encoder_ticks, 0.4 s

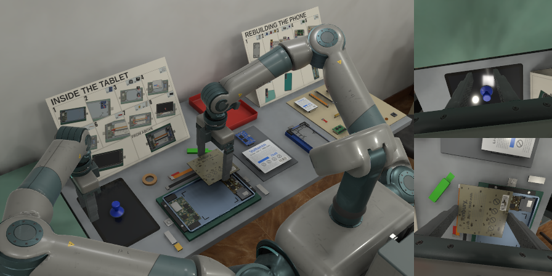R joints 120 17 -115 107 -65 69 -12, 533 -27 65, -1 0 -100, -100 0 1, 119. L joints 124 54 -123 103 -73 81 -48, 582 373 70, 0 0 -100, 100 0 0, 50. Torso joints 502. Camera -208 574 1022, 59 -46 -66, -59 -81 3
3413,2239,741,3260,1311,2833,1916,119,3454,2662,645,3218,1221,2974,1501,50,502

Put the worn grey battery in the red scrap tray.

3379,2312,718,3130,1298,2891,1735,109,3453,2663,645,3218,1221,2973,1501,50,502
